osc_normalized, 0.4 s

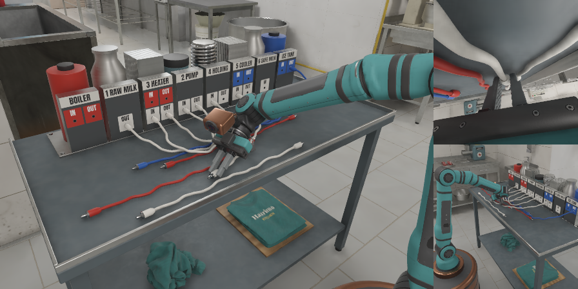R 455 456 17, -49 62 -61, -78 -62 0, 16. Camera -300 641 568, 84 -21 -51, -23 -97 2

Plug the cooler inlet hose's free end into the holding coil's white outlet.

[0.286, -0.177, 0.239, -0.002, 0.000, -0.276, 1.00]
